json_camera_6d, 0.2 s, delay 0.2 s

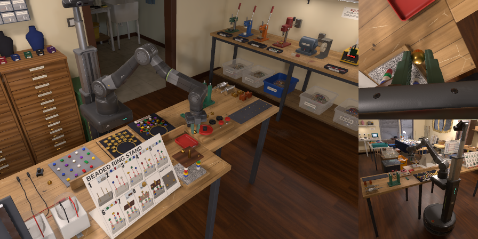R 89 66 1503, -1 82 57, 97 -12 19, 19. Base. Camera 1065, 1 -83 -56
{"arm": {"position": [0.089, 0.066, 1.503], "rotation": [-0.224, -0.553, 0.802, 0.975, -0.120, 0.189], "gripper": 0.019}, "base": [0.000, 0.000, 0.000]}

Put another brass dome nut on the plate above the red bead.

{"arm": {"position": [0.101, 0.123, 1.407], "rotation": [-0.534, -0.478, 0.697, 0.846, -0.296, 0.444], "gripper": 0.013}, "base": [0.000, 0.000, 0.000]}
